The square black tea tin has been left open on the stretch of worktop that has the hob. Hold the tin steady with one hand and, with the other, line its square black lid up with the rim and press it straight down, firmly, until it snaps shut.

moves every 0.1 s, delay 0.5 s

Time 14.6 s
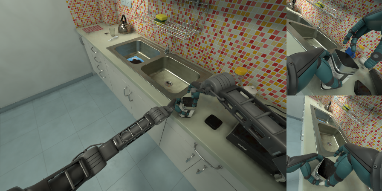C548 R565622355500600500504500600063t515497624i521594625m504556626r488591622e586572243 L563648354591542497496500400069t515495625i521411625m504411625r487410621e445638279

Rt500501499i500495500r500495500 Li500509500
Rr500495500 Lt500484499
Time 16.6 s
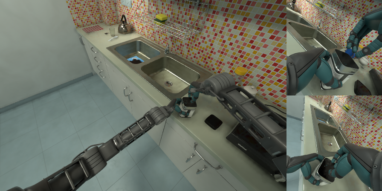C548 R565622355500600500504500600016t516526625i521563626m504551625r488563622e586572243 L563648354591542497496500400069t515495624i521411625m504411625r488411621e445638279

R504500499500502500500t500484500i500519500m500519500r500516500
R507500497500504500500t500472500i500529500m500529501r500530500
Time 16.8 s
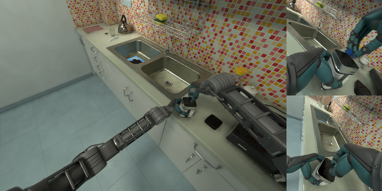C548 R565622355500600500504500600010t515530625i521559626m504551625r488560622e586572243 L563648354591542497496500400069t515495624i521411625m504411625r488411621e445638279

R511500496500506500500t500465500i500537500m500537500r500536500
R514501495500508500500t500468498i500534498m500531500r500532500
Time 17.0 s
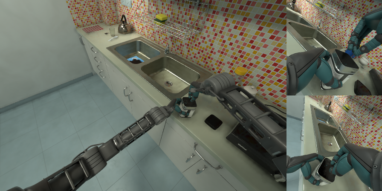C548 R565622355500600500504500600005t515533625i521556626m504551625r488557622e586572243 L563648354591542497496500400069t515495624i521411625m504411625r488411621e445638279

R515501494500508500500t500479498i500523498m500523499r500520499
R515500494500508500500r500509499
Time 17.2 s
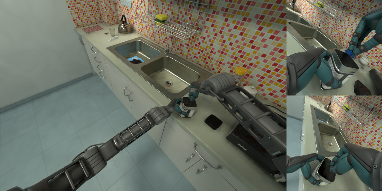C548 R565622355500600500504500600002t515536625i521553626m504553625r488556622e586572243 L563648354591542497496500400069t515495624i521411625m504411625r488411621e445638279

R514500494499509500500
R514501494499509500500
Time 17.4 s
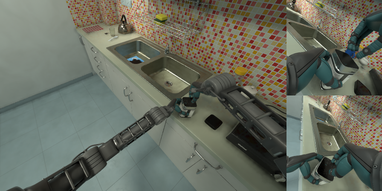C548 R570623353500600500508500600034t515521625i521570627m504570626r488572622e589572240 L567648353590542495495500400069t515495624i521411625m504411625r488411621e448638279

R515501495500508500500
R515500495500508500500
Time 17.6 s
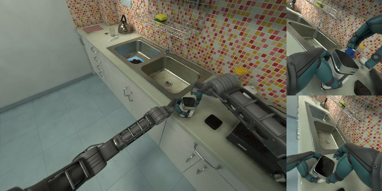C548 R573623352500600500514500599080t515499625i521594627m504594626r487596623e590572239 L567648353590542495495500400069t515495624i521411625m504411625r488411621e448638279

R515500494500509500500
R515501494500509500500
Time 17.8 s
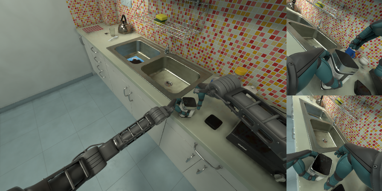C548 R576623351500600501520499598096t515489623i521604625m504603626r487604622e592571238 L567648353590542495495500400069t515495624i521411625m504411625r488411621e448638279

R515501494500508500500
R515500495500508500500
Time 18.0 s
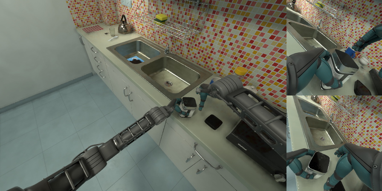C548 R576623351500600500525500597096t515489623i521605625m504604626r487605622e591571239 L563648354591542497496500400069t515495624i521411625m504411625r488411621e445638279

R515500495500509500500
R514500495500509500500
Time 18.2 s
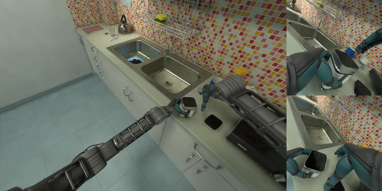C548 R583623348500600500532500595096t515489623i521605625m504604626r487605622e594571236 L567648353590542495495500400069t515495624i521411625m504411625r488411621e448638279

R514500494500508500500
R514501494500508500500
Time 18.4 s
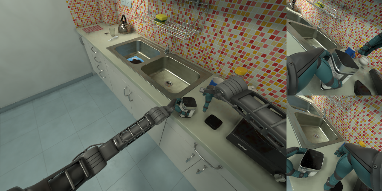C548 R582623349500600500537500593096t515489623i521605625m504604626r487605622e594570237 L563648354591542497496500400069t515495624i521411625m504411625r488411621e445638279

R514503494500509500500
R514504495500509500500
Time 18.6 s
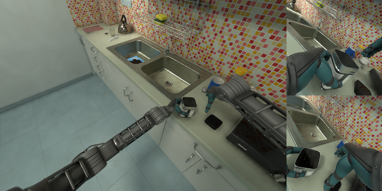C548 R589623346500600500544500590096t515489623i521605625m504604626r487605622e596570234 L567648353590542495495500400069t515495624i521411625m504411625r488411621e448638279

R513506495500508500500
R512509496499508500500
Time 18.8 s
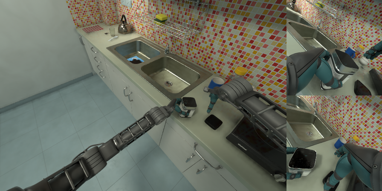C548 R589623346500600500549500587096t515489623i521605625m504604626r487605622e595569235 L563648354591542497496500400069t515495624i521411625m504411625r488411621e445638279

R510512496499508500500
R509514496500507499500
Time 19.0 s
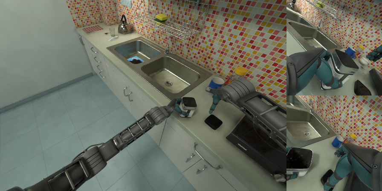C548 R592623345500600500554500584096t515489623i521605625m504604626r487605622e596569234 L563648354591542497496500400069t515495624i521411625m504411625r488411621e445638279

R509517496500507499500
R508520497500507500500
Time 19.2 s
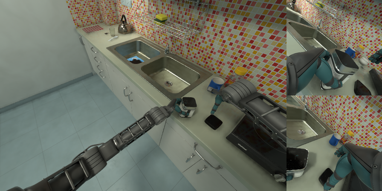C548 R595624344500600500560500580096t515489623i521605625m504604626r487605622e597569234 L563648354591542497496500400069t515495624i521411625m504411625r488411621e445638279

R506522498500507500500
R506523498500507500500
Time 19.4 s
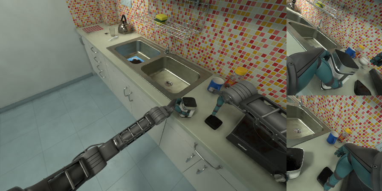C548 R598626343500600500564500577096t515489623i521605625m504604626r487605622e597570234 L563648354591542497496500400069t515495624i521411625m504411625r488411621e445638279

R506524497500507500500
R507523497500506500500
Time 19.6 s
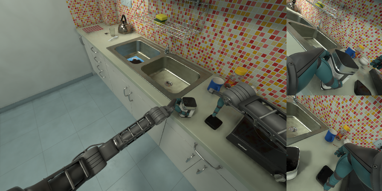C548 R599629342500600500568500573096t515489623i521605625m504604626r487605622e597571234 L563648354591542497496500400069t515495624i521411625m504411625r488411621e445638279

R504517498500505500500
R502511499500503500500
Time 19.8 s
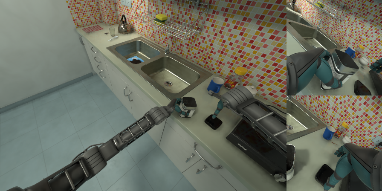C548 R601633341500600500572500569096t515489623i521605625m504604626r487605622e596573234 L563648354591542497496500400069t515495624i521411625m504411625r488411621e445638279

R501505500
hold
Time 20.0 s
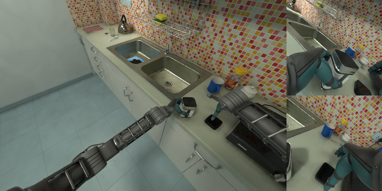C548 R602638341500600500576500565096t515489623i521605625m504604626r487605622e596575235 L563648354591542497496500400069t515495624i521411625m504411625r488411621e445638279

hold
hold
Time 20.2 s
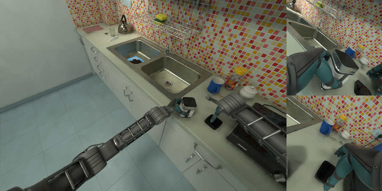C548 R604643340500600500579500562096t515489623i521605625m504604626r487605622e595577235 L563648354591542497496500400069t515495624i521411625m504411625r488411621e445638279

R500505500500501500500
R500511500
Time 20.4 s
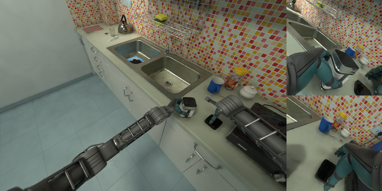C548 R608646338500600500581500558096t515489623i521605625m504604626r487605622e596579234 L567648353590542495495500400069t515495624i521411625m504411625r488411621e448638279

R500517500
R501520500
R500519500
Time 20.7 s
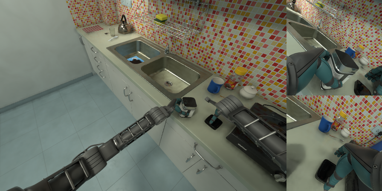C548 R605646340500600500580500560096t515489623i521605625m504604626r487605622e594579236 L563648354591542497496500400069t515495624i521411625m504411625r488411621e445638279

R500515500
R500509500
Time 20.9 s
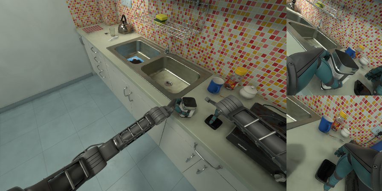C548 R605646340500600500581500559096t515489623i521605625m504604626r487605622e594579236 L563648354591542497496500400069t515495624i521411625m504411625r488411621e445638279

R500505500
hold
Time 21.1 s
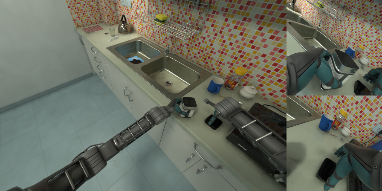C548 R605650340500600500581500559096t515489623i521605625m504604626r487605622e593581237 L563648354591542497496500400069t515495624i521411625m504411625r488411621e445638279

hold
hold
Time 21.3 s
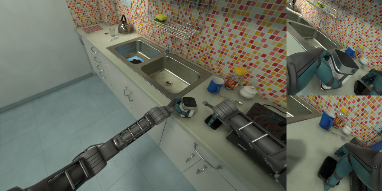C548 R605654340500600500581500559096t515489623i521605625m504604626r487605622e592583237 L563648354591542497496500400069t515495624i521411625m504411625r488411621e445638279

Rt500508501i500492501m500496500r500495500
hold
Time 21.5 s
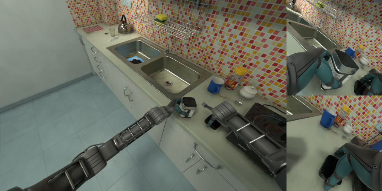C548 R608657338500600500582500558096t515489623i521605625m504604626r487605622e594584235 L567648353590542495495500400069t515495624i521411625m504411625r488411621e448638279

Rm500495500r500495500
Rt500505500i500496500m500495500r500495500
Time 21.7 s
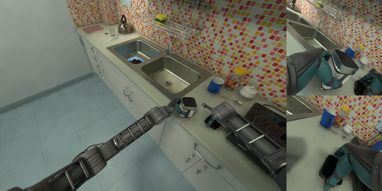C548 R605657340500600500581500559096t515489623i521605625m504604626r487605622e592584237 L563648354591542497496500400069t515495624i521411625m504411625r488411621e445638279

Rt500505500i500496500m500495500r500495500
Ri500496500m500494500r500495500
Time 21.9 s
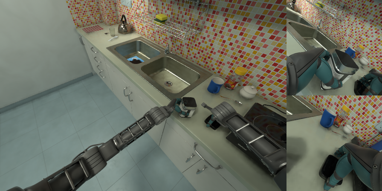C548 R605657340500600500581500559096t515489623i521604625m504604626r487605622e592584237 L563648354591542497496500400069t515495624i521411625m504411625r488411621e445638279

Rt500499500i500501500m500494500r500495500
Rt500499500m500494500r500495500
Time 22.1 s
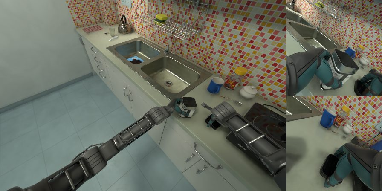C548 R605657340500600500581500559089t515496624i521597626m504603625r487600622e592584237 L563648354591542497496500400069t515495624i521411625m504411625r488411621e445638279

Rm500494501r500495500
Rm500494501r500495500
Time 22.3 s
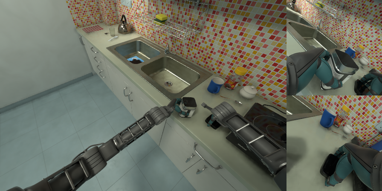C548 R605657340500600500581500559084t515499624i521595626m504601625r488597622e592584237 L563648354591542497496500400069t515495624i521411625m504411625r488411621e445638279

Rr500501500
Rm500495500r500501500
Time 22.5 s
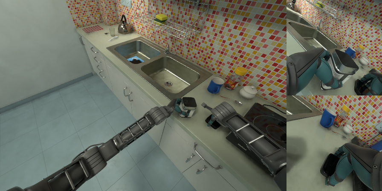C548 R605657340500600500581500559081t515500624i521594625m504598625r488594622e592584237 L563648354591542497496500400069t515495624i521411625m504411625r488411621e445638279

Rm500495500
hold
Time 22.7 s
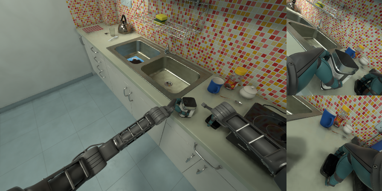C548 R605657340500600500581500559082t515498624i521595626m504596625r488592622e592584237 L563648354591542497496500400069t515495624i521411625m504411625r488411621e445638279

Rt500510501i500496500m500498500r500499500
Rt501526500i500487501m500493500r500497500
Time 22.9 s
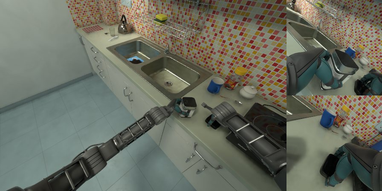C548 R605657340500600500581500559082t515498624i521595626m504594625r487590622e592584237 L563648355591542497496500400069t515495624i521411625m504411625r488411621e445638279

Rt502540496i499479500m500488499r500494500
Rt502542495i499478500m500486499r500493500
Rt501542494i499476500m500484499
Rr501493500
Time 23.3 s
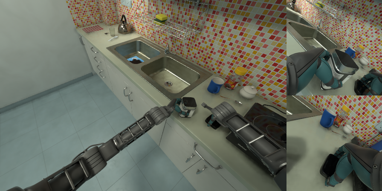C548 R605657340500600500581500559081t515498624i521595626m504592625r487591622e592584237 L563648355591542497496500400069t515495624i521411625m504411625r488411621e445638279

hold
Rr501493500 Lm501505499r500502500
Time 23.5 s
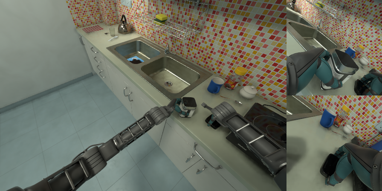C548 R605657340500600500581500559077t516501625i521593626m504593625r487591622e592584237 L563648354591542497496500400069t515495624i521411625m504411625r488411621e445638279

Lt501483499
R499496499
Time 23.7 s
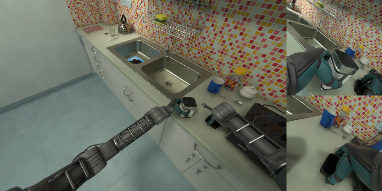C548 R605657340500600500581500559075t516502625i520593626m504593625r487591621e592584237 L563648355591542497496500400069t515495624i521411625m504411625r488411621e445638279

R499487499
R496476502500496500500t499542493i500477499r501493500
R489469506500490500500
R482466508500485500500 L500500501t500484500i500509501m500504500
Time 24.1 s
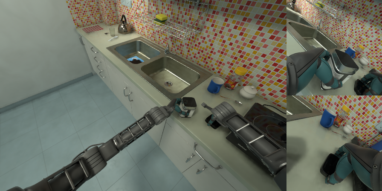C548 R605657340500600500581500559075t516502625i520593626m504593625r487591621e592584237 L563648354591542497496500400069t515495624i521411625m504411625r487411621e445638279

R479466509500482500500 Lt500485500
R478467510500481500500 Li500508500
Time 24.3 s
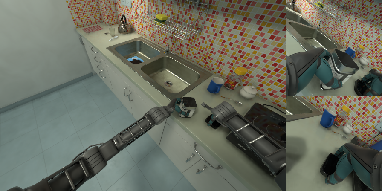C548 R605656340500600500581500559075t516502625i520592626m504592625r487591621e592584237 L563648354591542497496500400069t515495624i521411625m504411625r487411621e445638279

R478467510500481501500 Lt501479499i500511500m500506500r500503500
R477468510500481501500 Lt502471497i499515499m500508499r500504500
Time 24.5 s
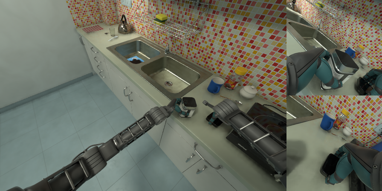C548 R607650338500600500579500561075t516502625i520592626m504592625r487591621e595582235 L567648353590542495495500400069t515495624i521411625m504411625r487411621e448638279

R476470510500481500500
R472475511500481500500 Lt501472497
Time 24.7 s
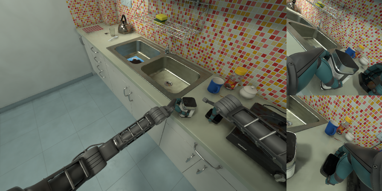C548 R599643342500600500570500571075t515502625i521592626m504592625r487591621e595578236 L563648355591542497496500400069t515495624i521411626m504411625r487411621e445638279

R467482513500481500500 Lt501475498i500513500m501507499
R463490515500481500500 Lt501478499i500512500m501506500r500503500
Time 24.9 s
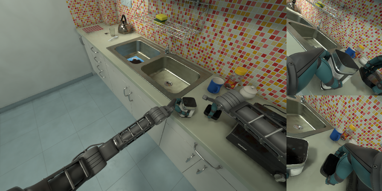C548 R598636342500600500560500580075t515502625i521592626m504592625r487591621e597575233 L567648353591542495495500400069t515495624i521412626m504411625r487411621e448638279

R460496517500481501500 Lt501480499i500511500m500505500
R464500515501484501500 Lt500481499
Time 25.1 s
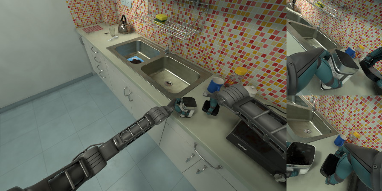C548 R590629346500600500547500588075t515502625i521592626m504592625r487591621e595572235 L563648355591542497496500400068t515495625i521412626m504411625r487411621e445638279

R474501511501488500500 Lt501479499
R487500506500493500500 Lt501478498m500506499
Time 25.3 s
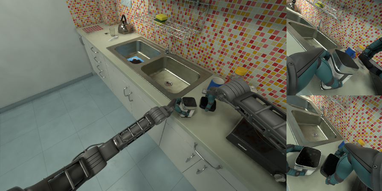C548 R583624349500600500534500594075t515502625i521592626m504592625r487591621e594571236 L563648355591542497496500400068t515494625i521412626m504411625r487411621e445638279

R495500502 Li500512500
R499500500
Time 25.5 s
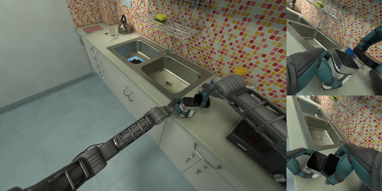C548 R575622352500600500521500598075t515502625i521592626m504592625r487591621e591570239 L563648355591542497496500400069t515495625i521412626m505411625r487411621e445638279

Lt500479499i500511500
Lt500481499m500505500
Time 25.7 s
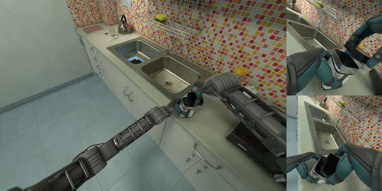C548 R568622355500600500510500600075t515502625i521592626m504592625r487591621e587572242 L563648355591542497496500400069t515495625i521412626m504411625r487411621e445638279

Lt500482499i500510500
Lt500483499i500509500
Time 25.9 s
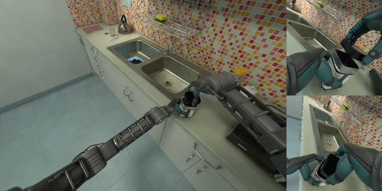C548 R569622355500600500507500600075t515502625i521592626m504592625r487591621e587572242 L567648353591542495495500400069t515495625i521412626m504411625r487411621e448638279

R498503499501500498500 Lm500504499r500502500
R495510497504498496500
R494513497504498495500
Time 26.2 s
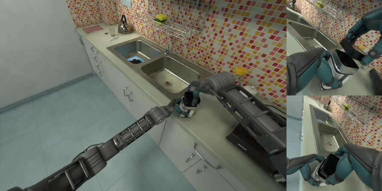C548 R569622355500600500507500600075t515502625i521592626m504592625r487591621e586572242 L567648353591542495495500400069t515495624i521412626m504411625r487411621e448638279

R496512497503499497500
R498508499
R500506500500500499500
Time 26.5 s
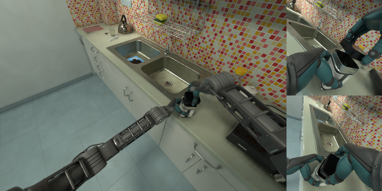C548 R565622356500600500505500600075t515502625i521592626m504592625r487591621e585572243 L563648355591542497496500400069t515495624i521412626m504411625r487411621e445638279

hold
R501502501500500500500
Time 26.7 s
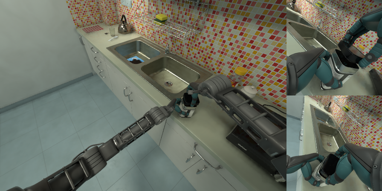C548 R564625355503600503504496600075t515502625i521592626m504592625r487591621e586572243 L563648355591542497496500400069t515495624i521411626m504411625r487411621e445638279

R502501502
R503500502
